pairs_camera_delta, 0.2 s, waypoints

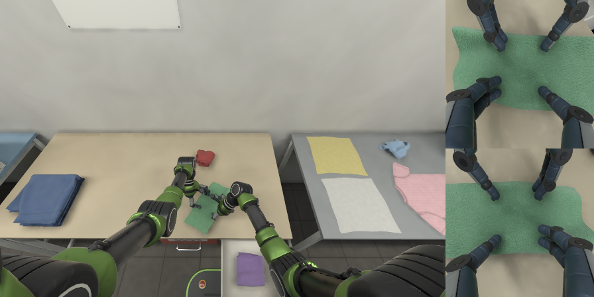R -32 307 951, -36 32 88, 47 -75 46, 60, tips 0 -39 146, 12 38 147, -12 38 147. L -107 275 977, 44 66 61, -48 75 -46, 60, tips 0 39 146, 12 -38 147, -12 -38 147. Base. Head 0 52. Camera 1745, 0 -62 -78

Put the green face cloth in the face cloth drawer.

R: position x=+3 y=+6 z=+5 rotation rx=-1.1 ry=-0.1 rz=+0.7 thumb thumb_x=+0 thumb_y=+0 thumb_z=+0 index index_x=+0 index_y=+0 index_z=+0 | L: position x=+2 y=+5 z=+5 rotation rx=-1.1 ry=-0.1 rz=+0.7 grip=+1 thumb thumb_x=+0 thumb_y=+0 thumb_z=+0 index index_x=+0 index_y=+0 index_z=+0 middle middle_x=+0 middle_y=+0 middle_z=+0 | base forward=+0 left=+0 turn_left=+0.0 | head pan=+0.2 tilt=+0.0
